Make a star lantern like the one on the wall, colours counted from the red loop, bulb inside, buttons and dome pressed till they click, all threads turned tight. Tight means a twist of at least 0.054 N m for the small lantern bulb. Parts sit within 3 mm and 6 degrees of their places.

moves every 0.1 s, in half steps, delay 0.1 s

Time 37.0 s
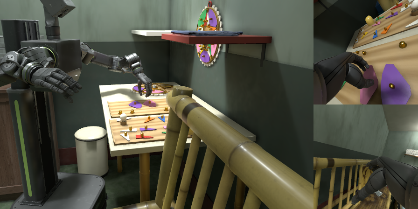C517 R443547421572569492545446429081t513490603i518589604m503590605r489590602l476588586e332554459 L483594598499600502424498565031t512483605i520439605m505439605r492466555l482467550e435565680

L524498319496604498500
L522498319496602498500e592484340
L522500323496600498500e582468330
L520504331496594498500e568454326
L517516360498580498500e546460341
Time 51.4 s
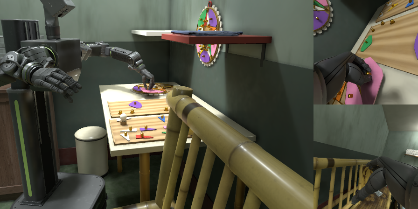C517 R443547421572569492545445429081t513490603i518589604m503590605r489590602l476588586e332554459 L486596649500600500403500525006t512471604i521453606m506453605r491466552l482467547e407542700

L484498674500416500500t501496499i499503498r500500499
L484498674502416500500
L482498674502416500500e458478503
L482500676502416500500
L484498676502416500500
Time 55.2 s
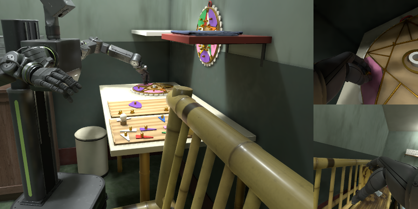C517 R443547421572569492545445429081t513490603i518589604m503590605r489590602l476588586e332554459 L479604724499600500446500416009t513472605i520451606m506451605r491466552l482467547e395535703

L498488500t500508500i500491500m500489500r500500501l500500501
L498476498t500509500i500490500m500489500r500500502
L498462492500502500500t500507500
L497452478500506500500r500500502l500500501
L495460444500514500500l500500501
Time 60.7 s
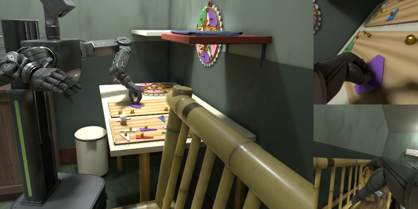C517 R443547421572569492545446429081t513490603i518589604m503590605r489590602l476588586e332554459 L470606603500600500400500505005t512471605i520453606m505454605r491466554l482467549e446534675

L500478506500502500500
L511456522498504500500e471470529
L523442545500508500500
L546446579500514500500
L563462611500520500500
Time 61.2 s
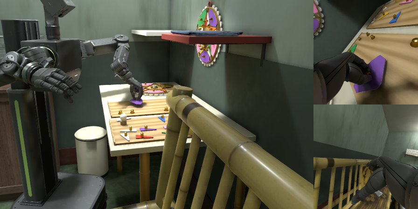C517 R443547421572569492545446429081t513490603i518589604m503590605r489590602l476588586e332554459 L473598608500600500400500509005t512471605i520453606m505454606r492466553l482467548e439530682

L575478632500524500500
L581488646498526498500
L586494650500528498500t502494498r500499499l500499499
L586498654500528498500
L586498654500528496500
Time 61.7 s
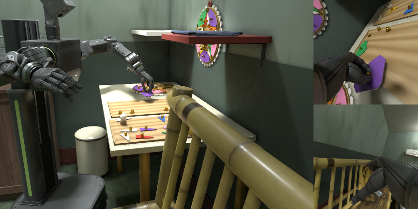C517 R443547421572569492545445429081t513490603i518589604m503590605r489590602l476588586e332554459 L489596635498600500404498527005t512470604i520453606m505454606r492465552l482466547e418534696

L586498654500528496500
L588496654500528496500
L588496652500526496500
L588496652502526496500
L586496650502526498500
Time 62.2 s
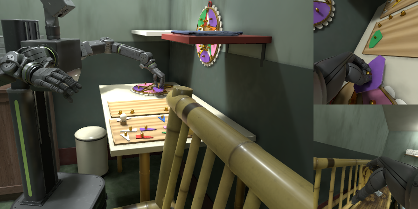C517 R443547421572569492545445429081t513490603i518589604m503590605r489590602l476588586e332554459 L505596663499600499409499542005t512470604i520453606m505454606r492465552l482466547e416535697

L583496644502526498500
L577496630500526498500
L558498599500522496500
L540500565
L521508534
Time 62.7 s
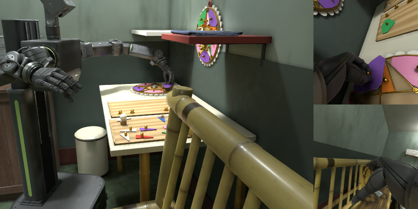C517 R443547421572569492545445429081t513490603i518589604m503590605r489590602l476588586e332554459 L520596689499600499417500556005t512470604i521452606m505454606r492465552l482466547e431538689

L508516514502504498500
L502518504
L500516500
L498512500
hold
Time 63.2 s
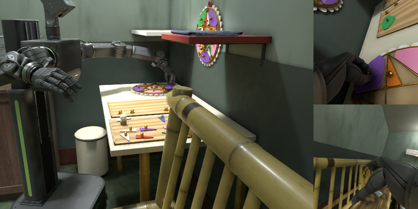C517 R443547421572569492545445429081t513490603i518589604m503590605r489590602l476588586e332554459 L522599692500600500419500559005t512470604i521452606m505454606r492465552l482466547e436541685

L498502500t502495499i499505498
hold
hold
hold
hold
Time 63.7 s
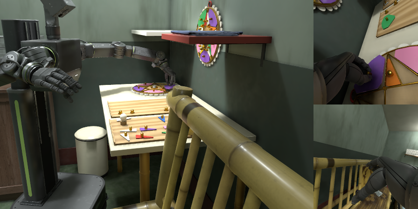C517 R443547421572569492545445429081t513490603i518589604m503590605r489590602l476588586e332554459 L522600692500600500419500559005t512471605i521453606m505454605r492465552l482466547e436541685

hold
L498498498
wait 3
L498506500498496500500
L500514502496492500500
L500520502
L500522502
L500518500e506506494
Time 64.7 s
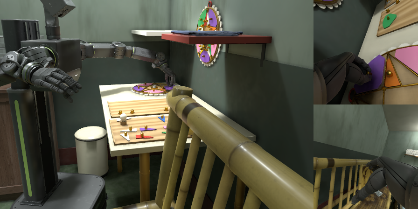C517 R443547421572569492545445429081t513490603i518589604m503590605r489590602l476588586e332554459 L522601692500600499417501556005t512471605i521453606m505454605r492465552l482466547e436542685

L498514500500498498500e504500498
Re502506500 L498508500
L498504500
hold
L498500500
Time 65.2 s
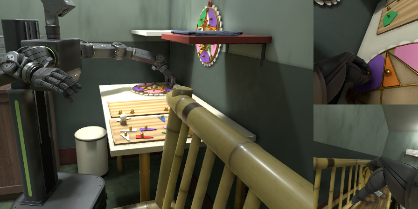C517 R443547421572569492545445429081t513490603i518589604m503590605r489590602l476588586e332555459 L523604692501600498417502555005t512470605i521453606m505454605r492465552l482466547e436543685

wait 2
Lt501498499i499502499
L498498500t500501500i500501500m500501500
Li500499500m500499500
Lt500502500i500498500m500498500
Lt500502500i500498500m500497500
L498496500t500503500i500497500m500496500
L498486500t500508500i500491500m500491500r500500501l500500501
L496474496t501510500i499489500m500488500r500500502
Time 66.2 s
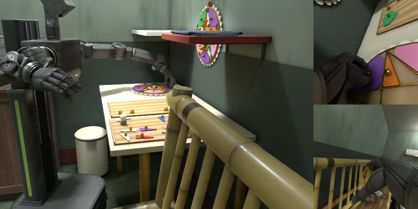C517 R443547421572569492545445429081t513490603i518589604m503590605r489590602l476588586e332555459 L523604692501600498417502555015t512475605i521447606m505448605r492465552l482466547e436543685

L489460476t501507500
Re500502500 L479452450r500500502l500500501e461460531
L462460413500502500500l500500501
L447474381
L437486357r500501501
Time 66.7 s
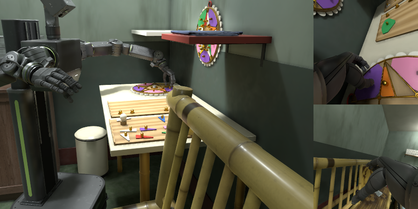C517 R443547421572569492545445429081t513490603i518589604m503590605r489590602l476588586e332555459 L519597684501600499417501555031t513482605i520439606m505439606r492465554l482466548e431538689

L432494344498502500500
L428496336l500501501
L428496334
L428498334498504502500
L428496336l501500501
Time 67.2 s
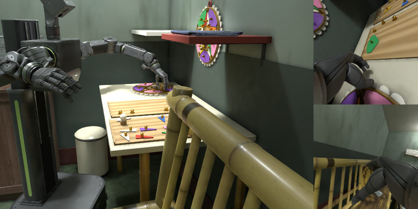C517 R443547421572569492545445429081t513490603i518589604m503590605r489590602l476588586e332555459 L505596650501600500417501556031t513482605i520439606m505439606r492466555l481467549e421534695

L428498336
L428498336e543484475
L426498336498502500500e559480461
L426498338
L428498338498502500500
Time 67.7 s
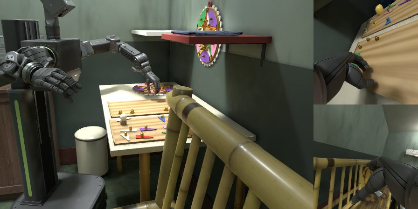C517 R443547421572569492545446429081t513490603i518589604m503590605r489590602l476588586e332555459 L491596617500600500418500557031t513482605i520439606m505439606r492466555l482467550e430531690

L428498338498502500500
L428500338
L428500338498502500500e599496392
L428500338e599496374
L428498338498502500500e593498358
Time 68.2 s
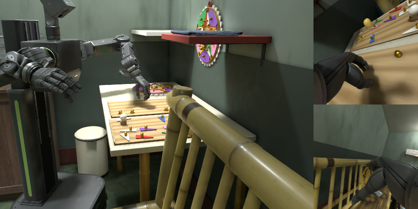C517 R443547421572569492545446429081t513490603i518589604m503590605r489590602l476588586e333555459 L479596588500600500418500558031t513482605i520439606m505439606r492466555l482467550e445530676

L428498340e582502344
L426498340498502500500e568496328
L428498344e552496325
L430500350500502500500e536500329
L443508377500502500500
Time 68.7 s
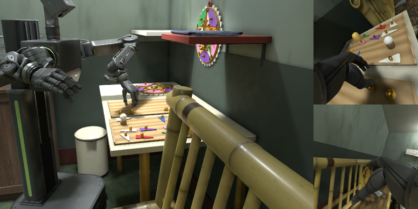C517 R443547421572569492545446429081t513490603i518589604m503590605r489590602l476588586e332555459 L466596556500600500419500559031t513482605i520439606m505439606r492466555l482467550e461529645

L456514407
L473516445498502500500
L485516472
hold
L496506498
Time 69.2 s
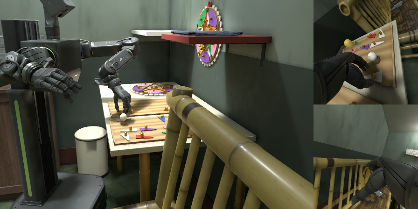C517 R443547421572569492545446429081t513490603i518589604m503590605r489590602l476588586e332555459 L459599541500600500420499559031t513482605i520439606m505439606r492466555l482467550e464532625

hold
L498502502
hold
hold
hold
hold
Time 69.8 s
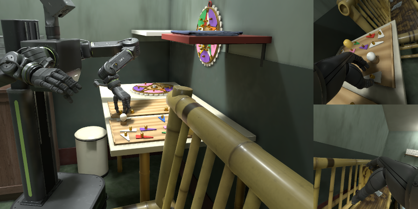C517 R443547421572569492545446429081t513490603i518589604m503590605r489590602l476588586e332555459 L459600541500600500420500560031t513482605i520439606m505439606r492466555l482467550e464533624

hold
hold
L500498504
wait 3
L498508504t500497500i500505500m500503500
L500516504t500495500i500508500m500506500
L500526506t500495500i500508499
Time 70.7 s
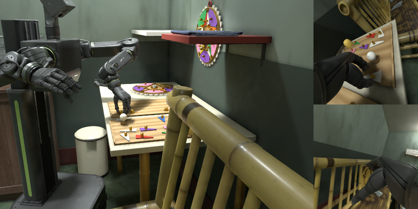C517 R443547421572569492545446429081t513490603i518589604m503590605r489590602l476588586e332555459 L459600541500600500420500560028t513481605i520441606m505440606r492466555l482467550e464533625

L500530506t500495500i500508499m500506500
L500526504t500496500i500507500m500506500
L500520502t500496500i500505500m500506500
L500512502t500495500i500506500m500506500
Lt500495500i500506500m500506500
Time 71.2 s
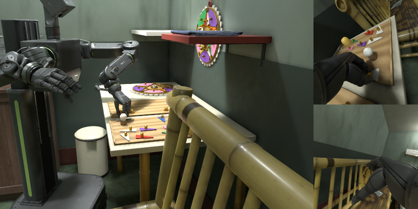C517 R443547421572569492545446429081t513490603i518589604m503590605r489590602l476588586e332555459 L459605542500600500420500560011t513474605i520452606m505450606r492466555l482467550e464537625

L498502502t500495500i500506500m500506500
Lt500498499i499503499
Lt500495498i499504498m500502498r500500499l500500499
L498498502i499503499r500500498l500500498
L498490502m500500499e500484498
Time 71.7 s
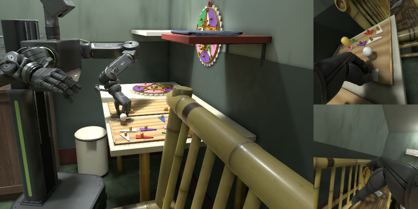C517 R443547421572569492545446429081t513490603i518589604m503590605r489590602l476588586e332555459 L459606542500600500420500560005t513472605i521456606m505454605r492466555l482467549e464537625

L500476508i499502499r500500498l500500498e498478502
L505456528500494500500
L511442556500488500500e495454552
L520446598500478500500e488434580
L527462633500472500500e479440611
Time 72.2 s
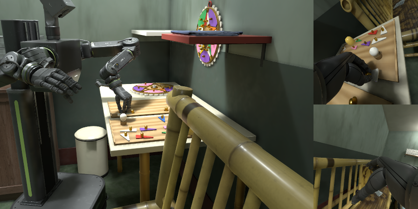C517 R443547421572569492545446429081t513490603i518589604m503590605r489590602l476588586e332555459 L460599547500600500418500557005t512472604i520455606m505453606r492466553l482467547e464533628

L534478661500466500500e467458637
L538488675500462500500e454480655
L538494681500460500500e440494661
L538500683502460500500e426502660
L538500685502460500500
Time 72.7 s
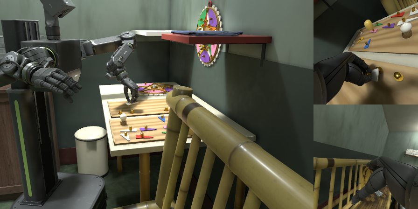C517 R443547421572569492545445429081t513490603i518589604m503590605r489590602l476588586e332555459 L468596578500600499407500536005t512472604i520455606m505453606r492466553l482467547e457525655

L538500685502460500500
L538500685502460500500
L538500685502460500500t502496499i499503499m500503499r500499499
L536502687502460500500
L536500687502460500500
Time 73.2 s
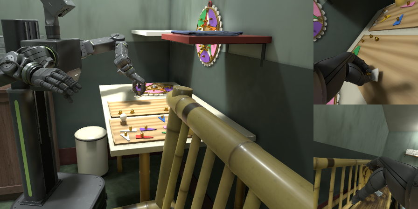C517 R443547421572569492545445429081t513490603i518589604m503590605r489590602l476588586e332555459 L476595614500600499400500510005t513472604i520455606m505454606r492466552l482467547e436529685

L538502687502460500500
L538500687500460500500
L538500687502458500500
L538500687502458500500
L538500687502460500500
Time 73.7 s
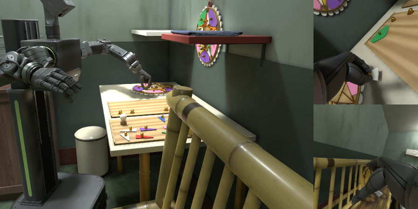C517 R443547421572569492545445429081t513490603i518589604m503590605r489590602l476588586e332555459 L484596650500600499401500483005t514472604i520455606m505454606r492465552l482467547e410537699

L536500687502460500500
L538500689502460500500t499496499m500501499
L538500689502460500500
L538500687502460500500
L538500685502460498500
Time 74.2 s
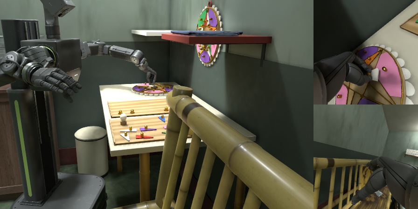C517 R443547421572569492545445429081t513490603i518589604m503590605r489590602l476588586e332555459 L492596686499600499409499457005t513472604i520455606m505453605r492465552l482467547e400540702

L536500677502460498500
L534498663502464498500
L525498627502472500500
L516498590504480498500
L507506552
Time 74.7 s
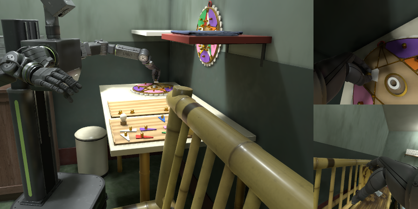C517 R443547421572569492545445429081t513490603i518589604m503590605r489590602l476588586e332555459 L499596718499600499423499437005t512472604i520455606m505453605r492465552l482467547e407539700

L503512526
L500516510502498500500
L500516504
hold
L498506500
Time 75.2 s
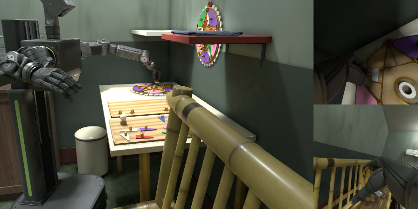C517 R443547421572569492545445429081t513490603i518589604m503590605r489590602l476588586e332555459 L500599721500600500424500435005t512472604i520455606m505453605r492465552l482467547e408539700

L498502500
hold
Lt501495499m500502499
hold
hold
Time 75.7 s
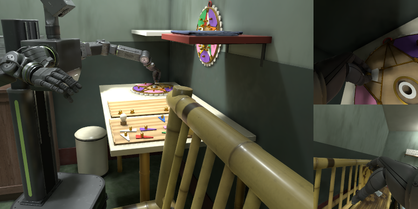C517 R443547421572569492545445429081t513490603i518589604m503590605r489590602l476588586e332555459 L500599721500600500424500435005t513472604i520455606m505453605r492465552l482467547e408539700

hold
hold
L498498498
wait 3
L498506498500498500500
L498516498
L498522498500498500500
L498522500500498500500
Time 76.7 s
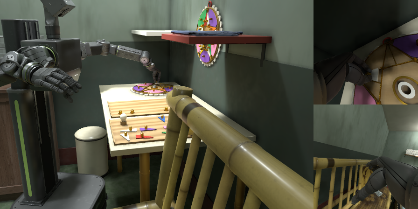C517 R443547421572569492545445429081t513490603i518589604m503590605r489590602l476588586e332555459 L500600721500600500424500434005t513472605i520455606m505453605r492465552l482467547e408539700

L498518500
L498514500
hold
hold
L498502500
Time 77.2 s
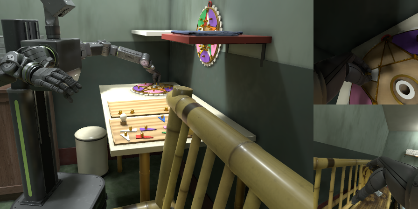C517 R443547421572569492545445429081t513490603i518589604m503590605r489590602l476588586e332555459 L500604721500600500425500434005t513472604i520455606m505453605r492465552l482467547e409539700

hold
hold
hold
Lt501498500i500502500m500501500
L498496498t500501500i500501500m500501500
Li500499500m500499500
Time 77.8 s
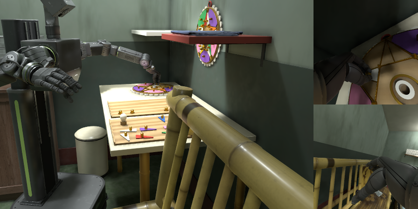C517 R443547421572569492545445429081t513490603i518589604m503590605r489590602l476588586e332555459 L500604721500600500425500434005t513472605i520455606m505453606r492465552l482467547e410539700

Lt500502500i500498500m500498500
Lt500502500i500497500m500497500
L500496500t500503500i500497500m500497500
L500486500t500508500i499489499m500492499r500500501l500500501
L498474500t500509500i499487500m500490500r500500502
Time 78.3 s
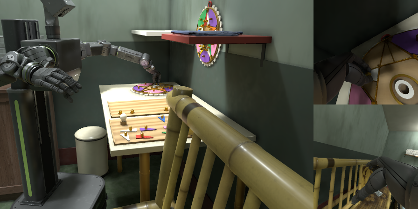C517 R443547421572569492545445429081t513490603i518589604m503590605r489590602l476588586e332555459 L500604721500600500425500434013t513475605i521451606m505449606r492465552l482467547e409539700

L498452492t500506500i499490500m500491500r500501502
L495434478500504500500i500495500r500500502l500500501
L491434444500510500500l500500501
L486446408500518500500r500500502l500500501
L481466372500524500500
